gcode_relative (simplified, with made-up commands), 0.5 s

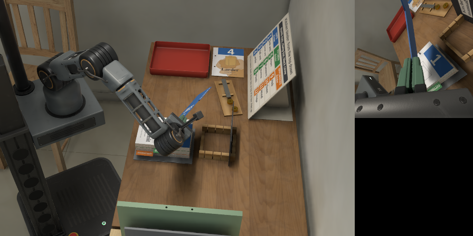R 371 -380 239, 61 67 -42, 44 -73 -53, 1. Base. Camera -187 -1383 1464, 33 61 -73, 88 -47 0

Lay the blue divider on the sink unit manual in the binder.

G91 G1 X-28.5 Y26.3 Z-30.2 A17.7 B4.1 C-11.1 S0.4
